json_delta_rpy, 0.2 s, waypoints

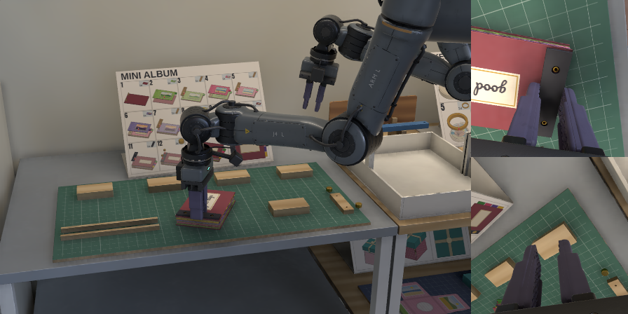R 278 -261 191, 17 0 -99, -99 0 -17, 22. L 480 141 46, 0 0 -100, -1 100 0, 23. Base. Camera 80 1380 702, 23 -90 -37, -97 -24 -1

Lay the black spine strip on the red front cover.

{"right": {"position": {"x": -0.2, "y": 0.2, "z": -0.2}, "rotation": {"roll": -0.1, "pitch": 0.2, "yaw": 0.2}}, "left": {"position": {"x": 0.0, "y": 0.0, "z": 0.1}, "rotation": {"roll": 0.0, "pitch": 0.0, "yaw": -0.2}, "grip": 0.37}, "base": {"forward": 0.1, "left": 0.0, "turn_left": 0.0}}
